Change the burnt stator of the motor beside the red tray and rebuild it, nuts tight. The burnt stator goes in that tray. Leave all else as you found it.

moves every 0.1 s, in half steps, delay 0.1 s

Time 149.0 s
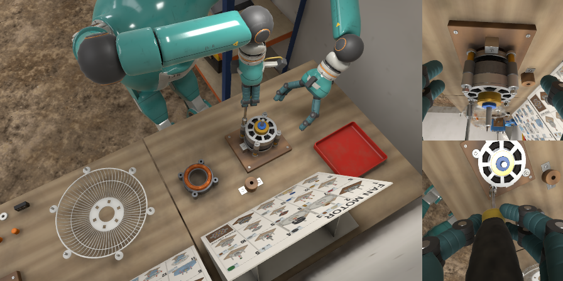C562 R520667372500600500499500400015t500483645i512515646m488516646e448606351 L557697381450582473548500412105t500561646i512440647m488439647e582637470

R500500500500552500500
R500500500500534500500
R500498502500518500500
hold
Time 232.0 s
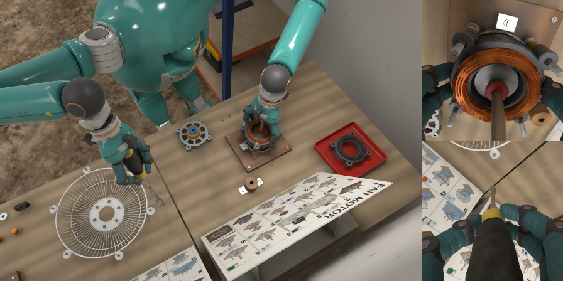C562 R455666316523594475526519595015t500483645i512515646m488516646e371633345 L534708370496600496562500422082t500555645i512456644m488456645e564626437

L500500500e500500500
Le498498498
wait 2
L500502500t500477499i500517497m500517497
Lt500501500i500500501m500500501
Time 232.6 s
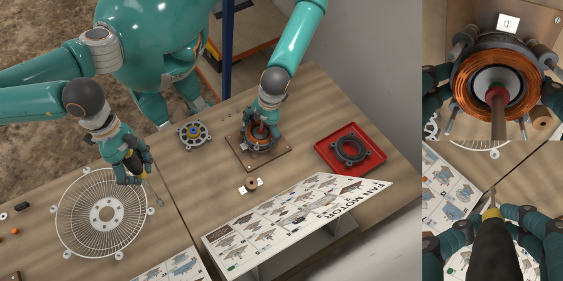C562 R455666316523594475526519595015t500483645i512515646m488516646e371633345 L534709370496600496562500422082t500555645i512456644m488456645e564626437

Lt500502500i500499502m500499502
Lt500503500i500498503m500498502
Lt500503500i500497502m500497501
Lt500505500i500490501m500490501
Lt500511500i500483500m500483500
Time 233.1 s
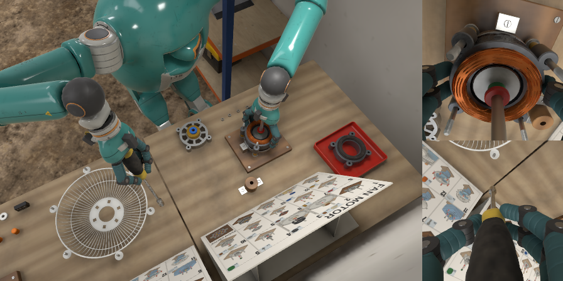C562 R455666317523594475526519595015t500483645i512515646m488516646e371633345 L534709370496600496562500422091t500559645i512451646m488452646e564627437

Lt500508500
Lt500503500i500492500
Lt500498500
Lm500499500
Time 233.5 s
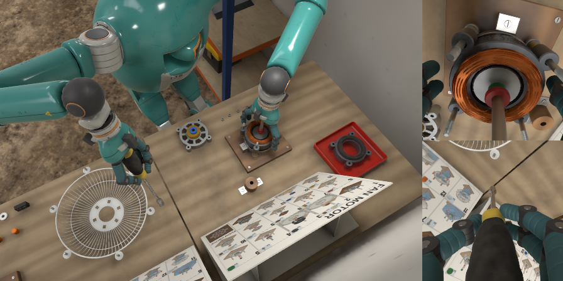C562 R455666317523594475526519595015t500483645i512515646m488516646e371633345 L534709370496600496562500422114t500567645i512436646m488437647e564627437

hold
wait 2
L500490500
L500476500
L500460500
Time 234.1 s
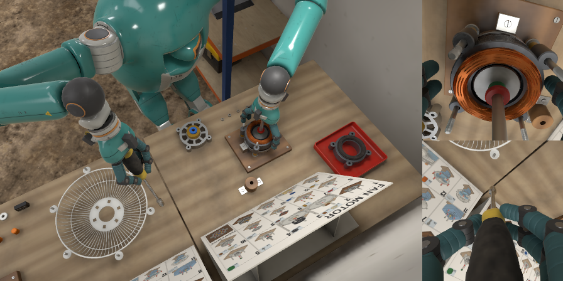C562 R455666317523594475526519595015t500483645i512515646m488516646e371633345 L534708370496600496562500422113t500565645i512436647m488436646e564626437

L500448500
L486444502502502500500
L460444505502506500500e477464498
L430456508502510498500
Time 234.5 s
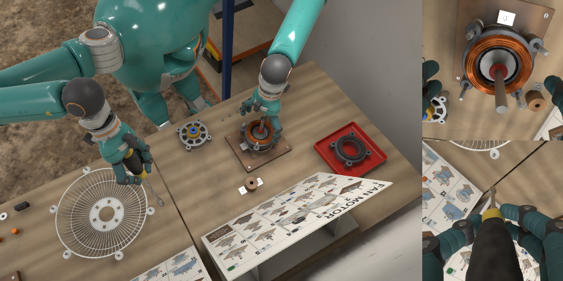C562 R455666317523594475526519595015t500483645i512515646m488516646e371633345 L532697370496600496562500421113t500565645i512436647m488436646e563622439

L406478511503512495500
L394498511503514495500
L388506512504514497500
L393516513504512497500
